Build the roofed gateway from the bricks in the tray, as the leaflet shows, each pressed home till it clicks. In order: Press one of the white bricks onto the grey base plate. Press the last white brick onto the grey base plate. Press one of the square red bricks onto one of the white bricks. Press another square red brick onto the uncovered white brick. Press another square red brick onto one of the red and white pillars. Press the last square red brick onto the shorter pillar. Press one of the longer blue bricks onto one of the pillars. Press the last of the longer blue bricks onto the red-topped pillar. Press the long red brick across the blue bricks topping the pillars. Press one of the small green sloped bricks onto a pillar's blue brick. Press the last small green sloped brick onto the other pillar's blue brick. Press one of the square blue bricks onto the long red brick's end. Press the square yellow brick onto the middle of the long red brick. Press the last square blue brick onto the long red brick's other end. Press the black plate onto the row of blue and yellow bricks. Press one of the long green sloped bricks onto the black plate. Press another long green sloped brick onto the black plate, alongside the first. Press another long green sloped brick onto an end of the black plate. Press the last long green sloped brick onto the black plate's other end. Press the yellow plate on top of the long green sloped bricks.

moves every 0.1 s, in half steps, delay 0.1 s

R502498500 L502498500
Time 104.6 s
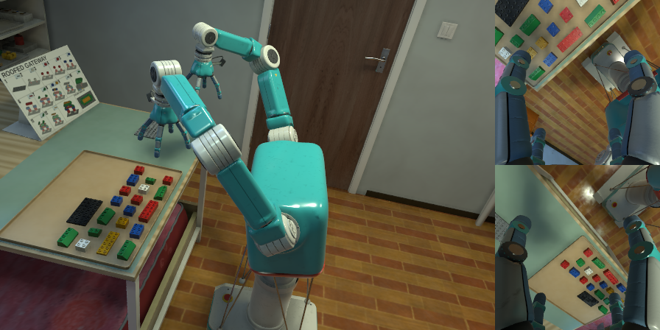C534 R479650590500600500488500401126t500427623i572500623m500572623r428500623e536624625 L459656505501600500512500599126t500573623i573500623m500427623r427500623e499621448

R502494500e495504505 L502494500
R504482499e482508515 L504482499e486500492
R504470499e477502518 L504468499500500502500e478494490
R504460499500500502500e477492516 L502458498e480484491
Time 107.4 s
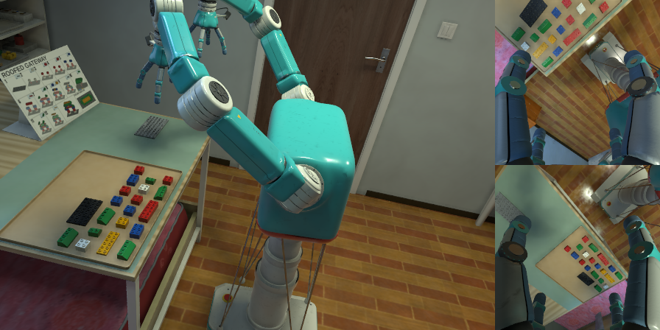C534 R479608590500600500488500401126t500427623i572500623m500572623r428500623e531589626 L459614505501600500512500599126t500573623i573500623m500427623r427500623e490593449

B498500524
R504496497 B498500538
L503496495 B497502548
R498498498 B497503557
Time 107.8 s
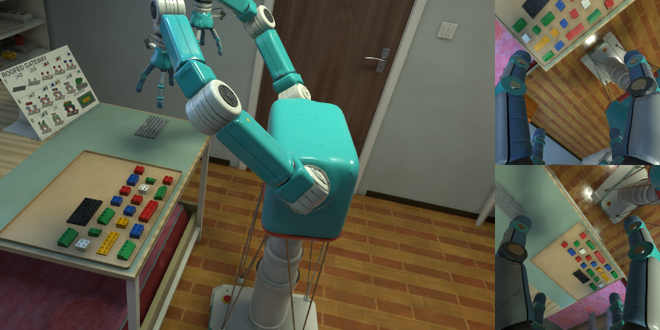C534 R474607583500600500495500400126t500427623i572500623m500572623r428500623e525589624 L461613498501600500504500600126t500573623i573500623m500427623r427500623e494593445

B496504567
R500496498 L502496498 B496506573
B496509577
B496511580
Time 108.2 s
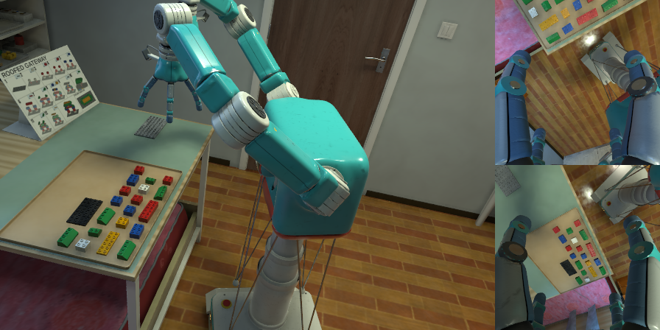C534 R464607565500600500514500401126t500427623i572500623m500572623r428500623e507589616 L467613479501600500485500599126t500573623i573500623m500427623r427500623e509593434

B496513580
R502498500 B496516578
B498519575
B500521569
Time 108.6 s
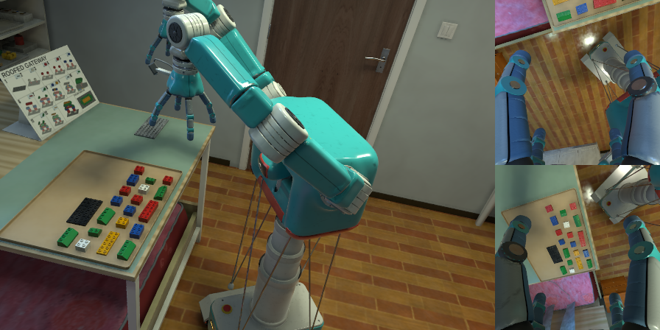C534 R457608545500600500534500406126t500427623i572500623m500572623r428500623e489589603 L478613461501600500465500594126t500573623i573500623m500427623r427500623e529593425

B501523555
B501525538
B501527523
R505496504 B501528510
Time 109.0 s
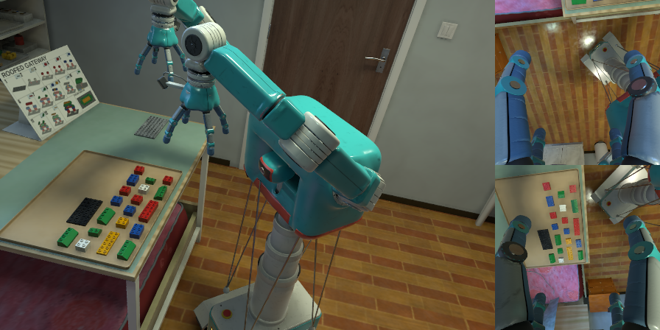C534 R453608528500600500548500412126t500427623i572500623m500572623r428500623e475589589 L487613448501600500451500587126t500573623i573500623m500427623r427500623e544593421

L503496504
R505496504 L503496504
hold
hold
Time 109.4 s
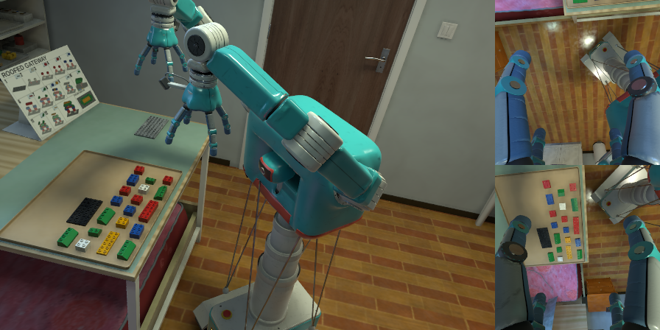C534 R453608528500600500549500413126t500427623i572500623m500572623r428500623e473589588 L488613448501600500451500587126t500573623i573500623m500427623r427500623e546593421

hold
B500500500 E495501
E474505
E443512
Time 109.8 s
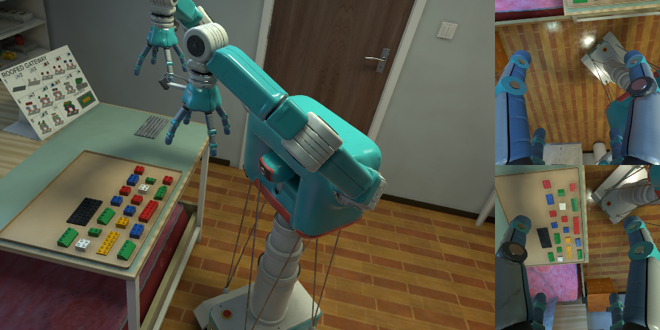C534 R453608527500600500549500413126t500427623i572500623m500572623r428500623e474589588 L488613448501600500450500587126t500573623i573500623m500427623r427500623e546593421

E410518
E386523
E379524
E390522
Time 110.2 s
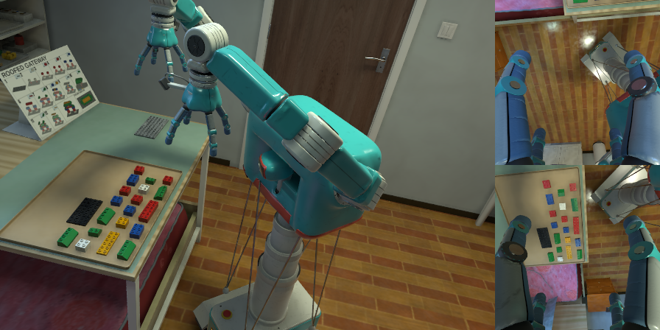C534 R453608527500600500549500413126t500427623i572500623m500572623r428500623e474589588 L488613448501600500450500587126t500573623i573500623m500427623r427500623e546593421

E417517
hold
hold
hold
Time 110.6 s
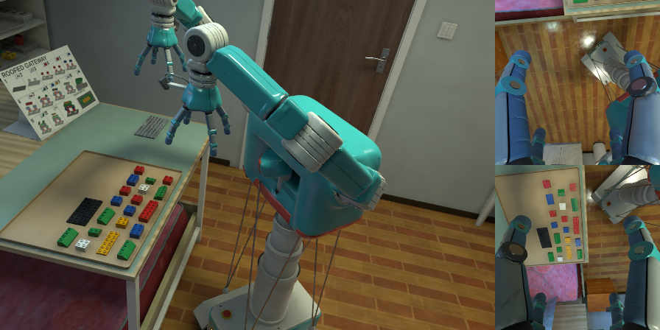C534 R453608527500600500549500413126t500427623i572500623m500572623r428500623e473589588 L488613448501600500450500587126t500573623i573500623m500427623r427500623e546593421

hold
hold
hold
hold
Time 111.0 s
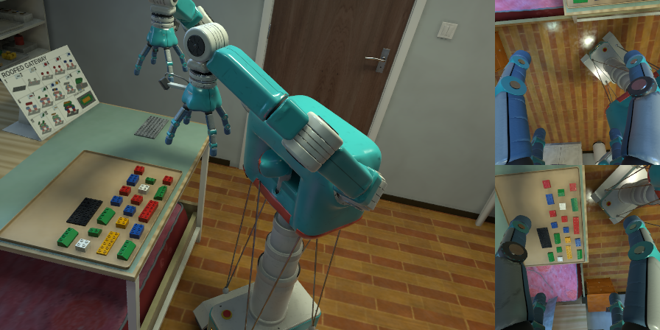C534 R453608527500600500549500413126t500427623i572500623m500572623r428500623e473589588 L488613448501600500450500587126t500573623i573500623m500427623r427500623e546593421

B503500500
B514500500
B528500499
B539499494
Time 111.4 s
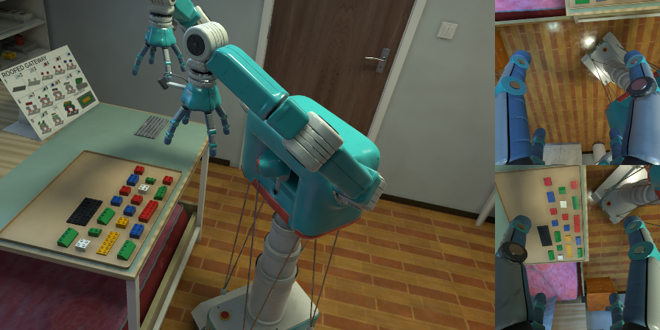C534 R451607525499600499550500413126t500427623i572500623m500572623r428500623e471589586 L486613446500600500449500586126t500573623i573500623m500427623r427500623e544593419

B541499493
B534499493
B519499493
B512499489
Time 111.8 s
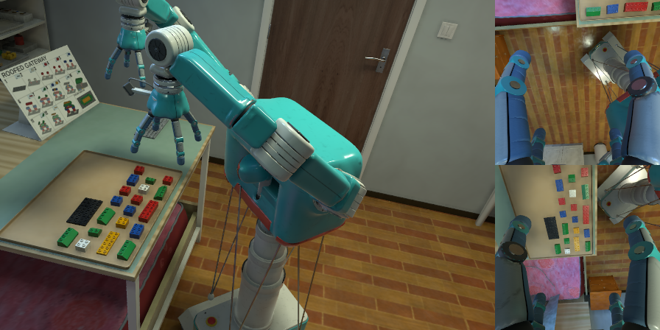C534 R436608516500600500550500413126t500427623i572500623m500572623r428500623e457589577 L471614437501600500450500586126t500573623i573500623m500427623r427500623e531593411

B517498486
B522498482
B517498484
hold
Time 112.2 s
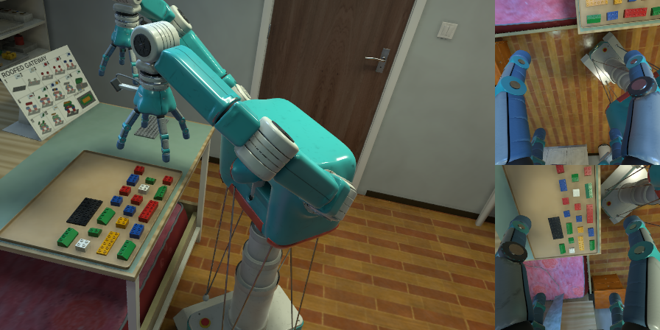C534 R430608517500600500546500411126t500427623i572500623m500572623r428500623e453589577 L462614437501600500453500588126t500573623i573500623m500427623r427500623e522593408

hold
L515490507
hold
hold
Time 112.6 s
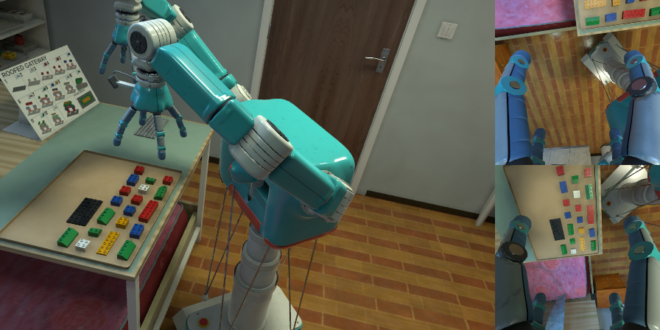C534 R431607519499600500545500411126t500427623i572500623m500572623r428500623e453589578 L462613438500600500454500589126t500573623i573500623m500427623r427500623e518593408

hold
hold
hold
hold
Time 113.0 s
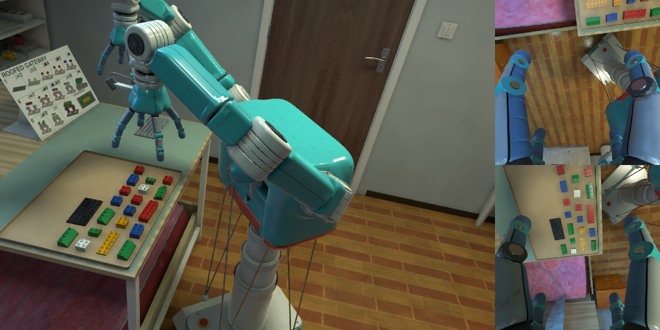C534 R431607519500600500545500411126t500427623i572500623m500572623r428500623e453589578 L462613438501600500454500589126t500573623i573500623m500427623r427500623e518593408

hold
Ri501500499r499500499 B500500500
Ri507500497r493500497
Ri512500494r488500494
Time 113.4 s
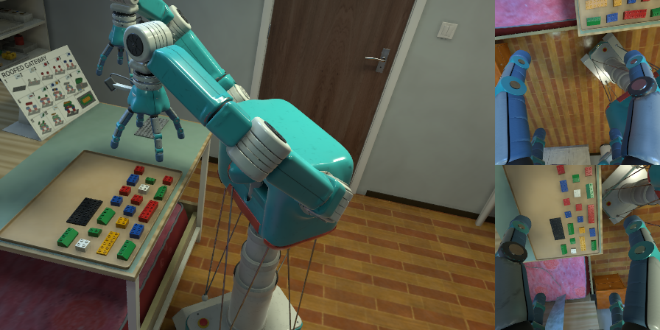C534 R430608518500600500545500411126t500427623i573500623m500572623r427500623e453589578 L461613437501600500454500589126t500573623i573500623m500427623r427500623e518593408

Ri519500489r481500489
hold
Ri511500492r489500492
Ri507500494r493500494
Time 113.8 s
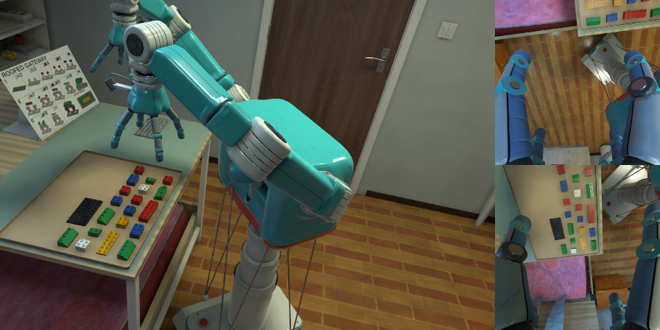C534 R430608518500600500545500411126t500427623i591500613m500572623r409500613e453589578 L461613437501600500454500589126t500573623i573500623m500427623r427500623e518593408

R503496501
hold
R501508497500502500500t500507500m500493500 L505498496
R495530487500506500500t500512500m500488500e503498503 L511502483e518492483
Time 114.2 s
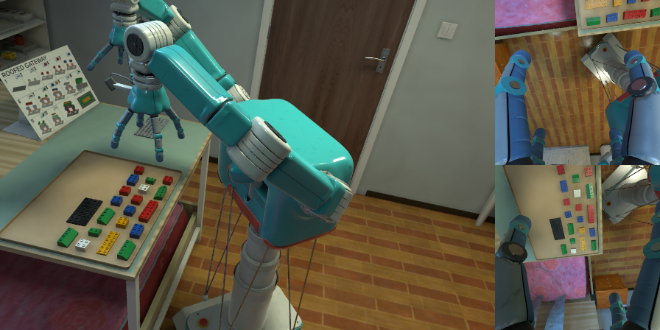C534 R430608518500600500545500411126t500428623i596500609m500572623r404500609e453589578 L461613437501600500454500589126t500573623i573500623m500427623r427500623e518593408

R490558476500510500500t500511500m500489500e498502501 L516508467e533488472
R486580465500516500500t500509499m500490499e485514494 L525514449e543486460
R479598456500520500500t500507500m500490500e474524486 L532518432e555488452
R477610451500520500500t500505500m500490500e471528478 L537524418e560500440
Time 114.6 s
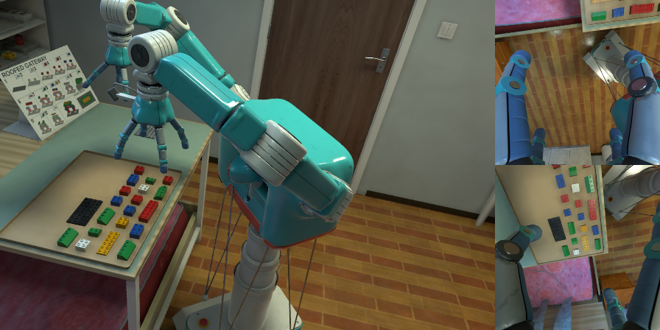C534 R427622512500600500537500407103t500442623i596500608m500558623r404500608e451590577 L465616429501600500454500589126t500573623i573500623m500427623r427500623e524591402

R478618448500520500500t500505500m500495500 L544528405e559514431
R478618448501520502500t500506500m500496500 L545528402498500501500
R476618449499520503500t500503501i499500501m500490500r501500501 L544528405
R476620449498520501500t500498500i500500501m500499500r500500501 L544528405
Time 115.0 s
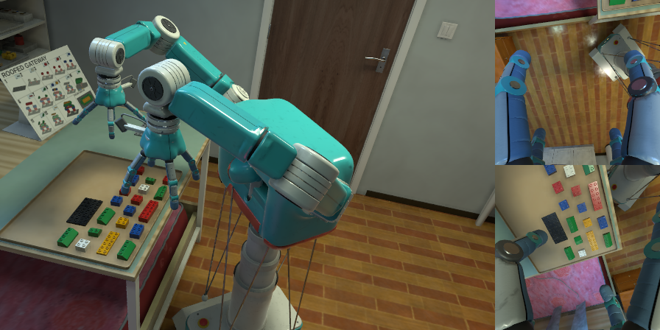C534 R422648501500600501522501403089t500448623i596500608m500550623r404500608e445597571 L474623409501600500454500589126t500573623i573500623m500427623r427500623e537593389

R476618449500520500500t500501500 L543526409
R476618449500520500500t500502499 L537524422
R476618449498520501500e476554441 L530518439
R476620449498520501500i501500499r499500499e480558435 L521510455
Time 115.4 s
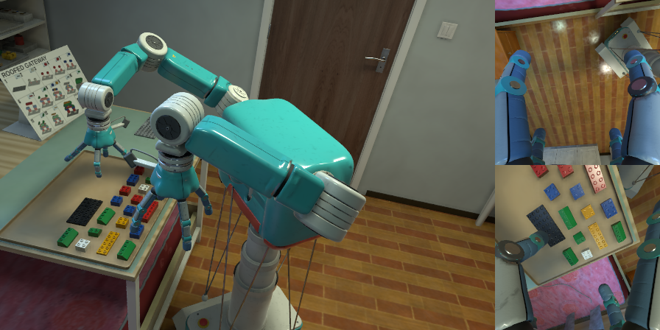C534 R417674489500600501507501400086t500449623i595500610m500549623r405500610e438608559 L482629390501600500454500589126t500573623i573500623m500427623r427500623e548599378

R478616446499520503500i502500498r498500498e483566432 L516506471
R476614447501520502500e489572430
R473604446500520500500e496576425 L504498499
R471584440498520501500 L501496502
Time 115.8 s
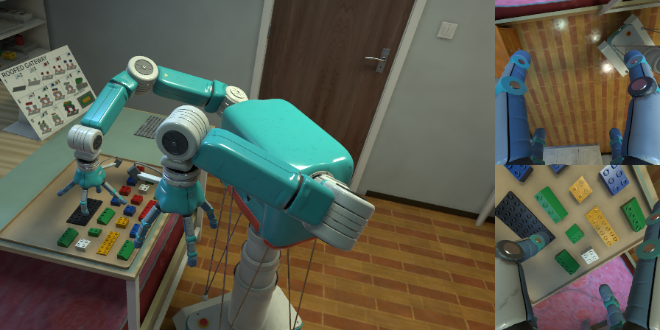C534 R411700478500600501492501400086t500450623i595500610m500550623r405500610e434622544 L485630385501600500454500589126t500573623i573500623m500427623r427500623e552601376

R473560439499518503500
R478534448499514503500
R486516465498508501500
hold
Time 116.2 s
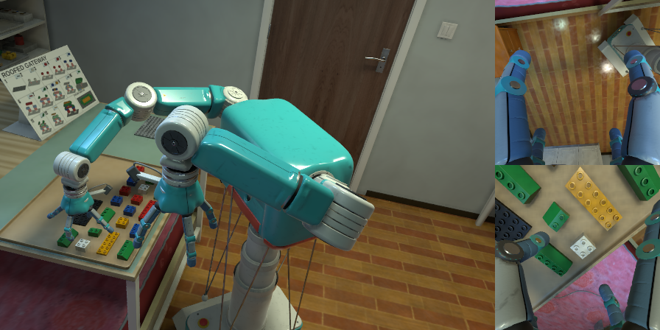C534 R405712466500600500480500402086t500450623i595500610m500550623r405500610e436636529 L484630385501600500454500589126t500573623i573500623m500427623r427500623e552601376

R499498496
R500496500501500502500
hold
hold
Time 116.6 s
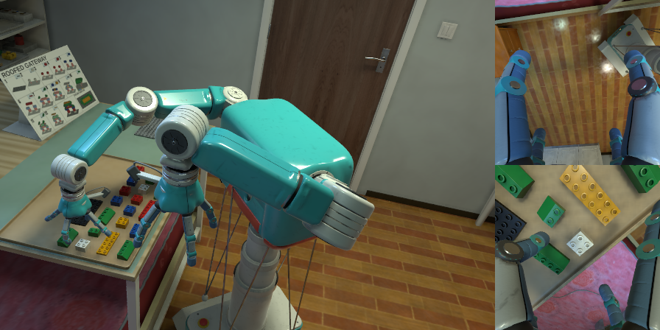C534 R405712464500600500479500402086t500450623i595500610m500550623r405500610e437639526 L484630385501600500454500589126t500573623i573500623m500427623r427500623e552601376

hold
hold
R503494501 L504494501
R503492503
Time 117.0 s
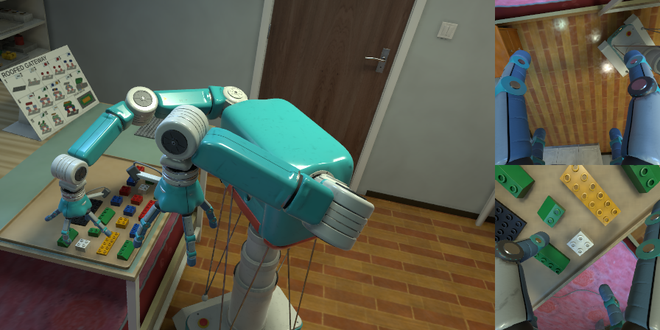C534 R405712465500600500479500402086t500450623i595500610m500550623r405500610e437639526 L484630385501600500454500589126t500573623i573500623m500427623r427500623e552601376

hold
hold
hold
R508524499500502500500t500506500m500494500
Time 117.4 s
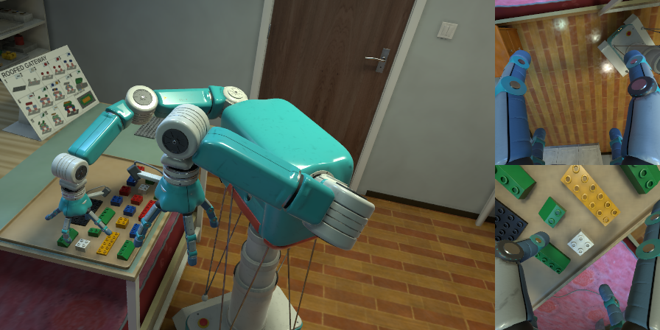C534 R405712465500600500479500402086t500450623i595500610m500550623r405500610e437638527 L485630385501600500454500589126t500573623i573500623m500427623r427500623e552601376

R514548497498504501500t500512500m500488500
R512554498
R504544501500502500500t500511500m500488500
R503536501t500511500m500488500e505524490
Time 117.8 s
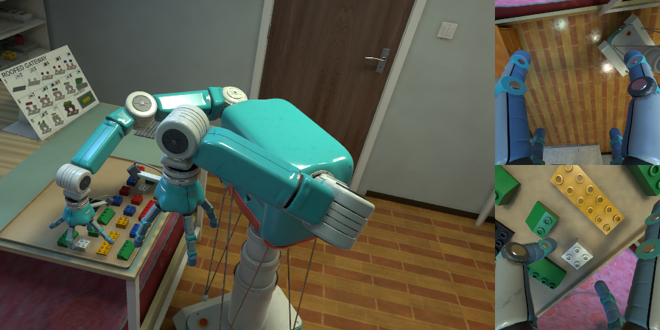C534 R407721464500600500477500403065t500461623i595500610m500540623r405500610e437643526 L485630385501600500454500589126t500573623i573500623m500427623r427500623e552601376

R502528499t500512500m500488500e506516487
R500518500t500512500m500487500
R501510502t500512500m500487500
R501504502t500509500
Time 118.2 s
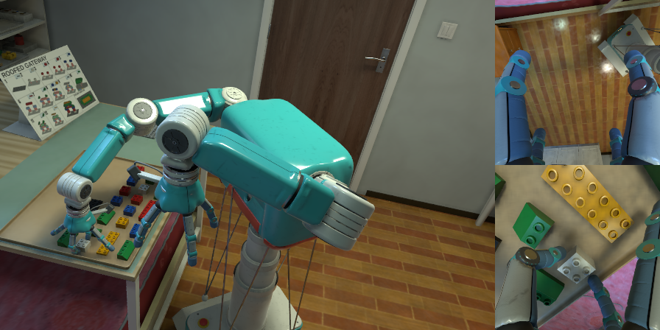C534 R407727464500600500477500403037t500475623i595500610m500526624r405500610e438647524 L485630385501600500454500589126t500573623i573500623m500427623r427500623e552601376

Rt500507498i501500499m500489496r499500499
Rt500514493i499500501m500478488r501500501
Rt500522486i496500503m500468478r504500503
Rt500523485i494500504m500468478r506500504
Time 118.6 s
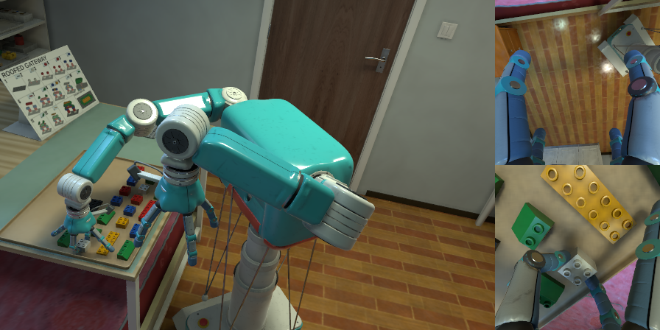C534 R407728464500600500477500403026t500480623i594500611m500520623r406500611e438647524 L485630385501600500454500589126t500573623i573500623m500427623r427500623e552601376

Rt500523486i494500505m500468479r506500505
R503482501i494500504r506500504
R501458502i494500504m500467478r506500504
R500440519i494500504r506500504
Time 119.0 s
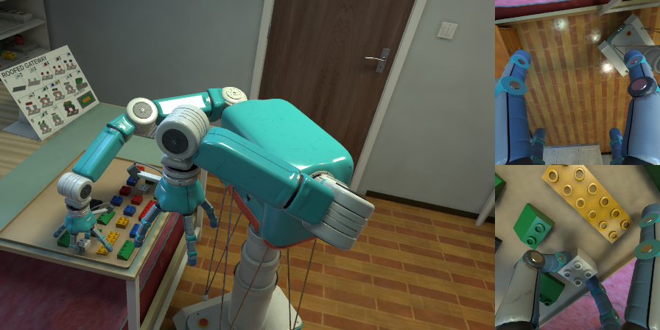C534 R407726464500600500477500403025t500481622i586500616m500520623r414500616e438647524 L485630385501600500454500589126t500573623i573500623m500427623r427500623e552601376

R505440553i494500503r506500503
R508454590
R510476617e473440613
R513492631i496500502r504500502e481452617
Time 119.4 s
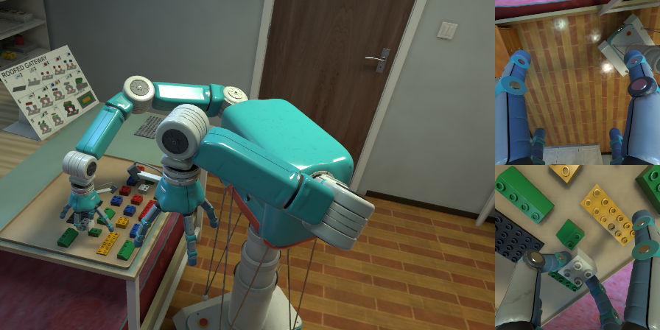C534 R407715478499600500477500403025t500481622i580500620m500520623r420500620e433635537 L485630385501600500454500589126t500573623i573500623m500427623r427500623e552601376

R514498635501498497500e491462621
R514498635e500470616
R512498635e510472617
R512498633e519480616
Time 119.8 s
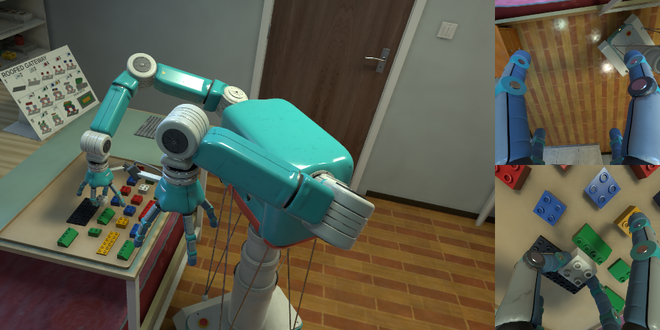C534 R410715507500600500478500402025t500481622i576500622m500520623r424500622e431626563 L485630385501600500454500589126t500573623i573500623m500427623r427500623e552601376

R512498633e527486616
R512498633e534492613
R512498635500498500500e544492612
R514498633e553496605
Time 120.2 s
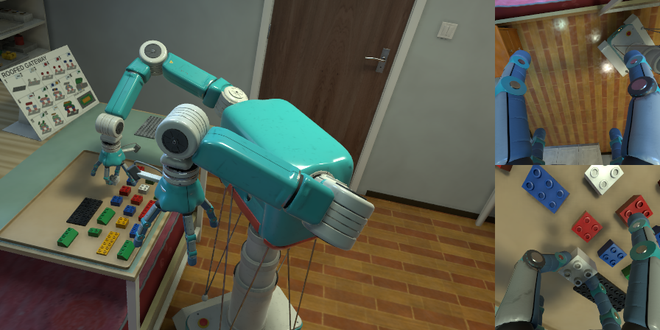C534 R412715536500600500478500402025t500481622i576500622m500520623r424500622e436622588 L485630385501600500454500589126t500573623i573500623m500427623r427500623e552601376

R513496631 L503498501
R511498631
R512500635
R512498633
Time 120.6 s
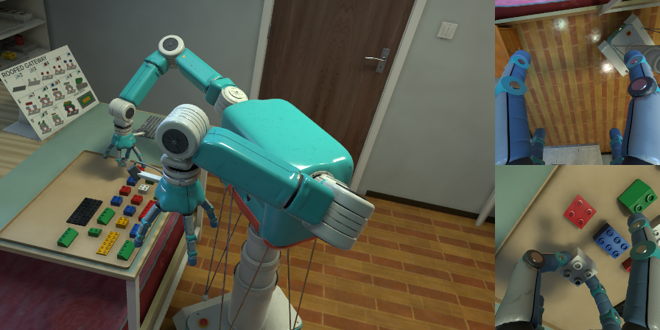C534 R414716564500600499479499402025t500481622i576500622m500520623r424500622e450623611 L485630385501600500454500589126t500573623i573500623m500427623r427500623e552601376

R512498633
R512498633502498499500
R511498631
R512498633
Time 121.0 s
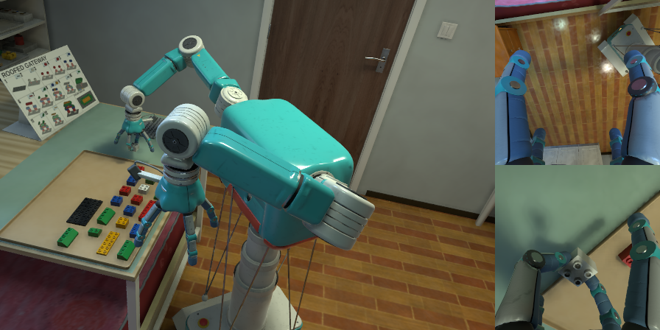C534 R416716593500600500480500402025t500481622i576500622m500520623r424500622e467625626 L485630386501600500454500589126t500573623i573500623m500427623r427500623e552601376

R512498633500500500500
R512498633
R510498634500498500500
R509500626
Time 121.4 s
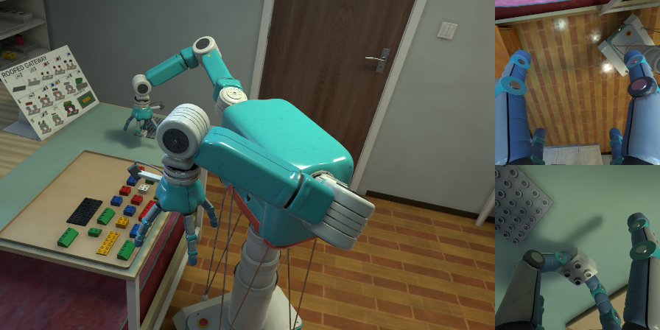C534 R418716622500600499480499402025t500481622i576500622m500520623r424500622e479626633 L485630386501600500454500589126t500573623i573500623m500427623r427500623e552601376

R510504615
R509508594e488496496
R507510570
R504516543
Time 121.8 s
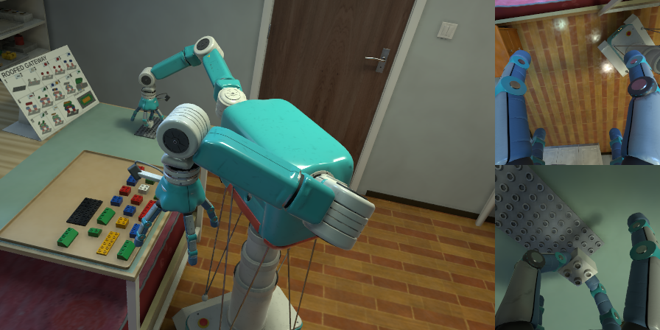C534 R420717645500600499480499402025t500481622i576500622m500520623r424500622e481626633 L485630386501600500454500589126t500573623i573500623m500427623r427500623e552601376

R502522518
R499522504
R500514500
R502506499
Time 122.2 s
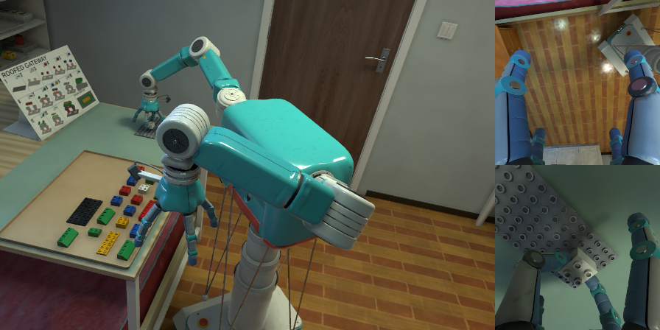C534 R420722648500600499481499402025t500481622i576500622m500520623r424500622e477626632 L485630385501600500454500589126t500573623i573500623m500427623r427500623e552601376

hold
hold
hold
hold
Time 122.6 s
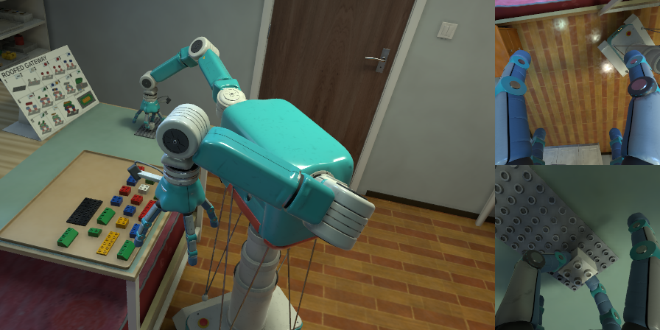C534 R420723648500600500480500402025t500481622i576500622m500520623r424500622e477626632 L485630385501600500454500589126t500573623i573500623m500427623r427500623e552601376

hold
hold
R500500500
hold
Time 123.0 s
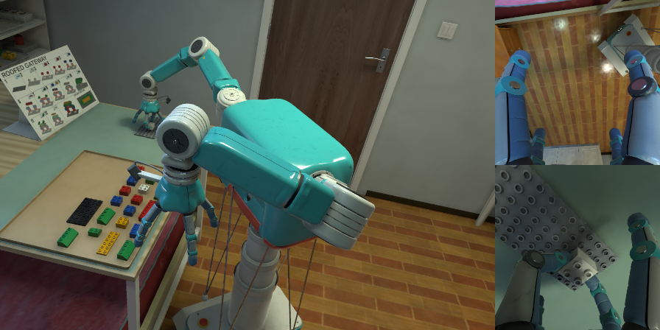C534 R420723648500600500480500402025t500481622i576500622m500520623r424500622e477626632 L485630385501600500454500589126t500573623i573500623m500427623r427500623e552601376

R502498499
hold
R500498500
R492504503
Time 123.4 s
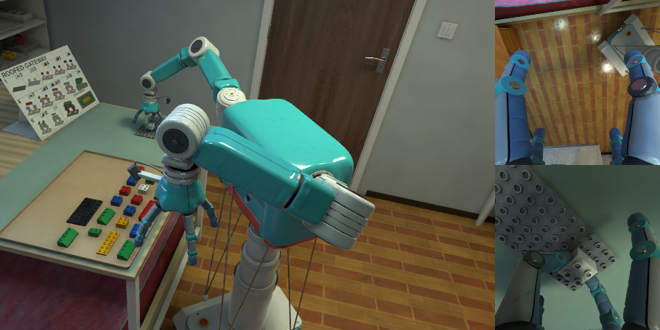C534 R420723648500600500480500402025t500481622i576500622m500520623r424500622e476626632 L485630385501600500454500589126t500573623i573500623m500427623r427500623e552601376

R487510505501498502500
R491512503
R498510501500500500500
R502508499
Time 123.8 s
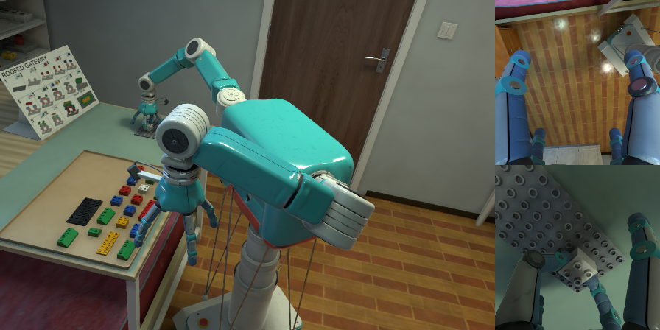C534 R418726649499600500481500402025t500481622i576500622m500520623r424500622e473627631 L485630385501600500454500589126t500573623i573500623m500427623r427500623e552601376

R500506500
R500508500
R501512502
R503516501
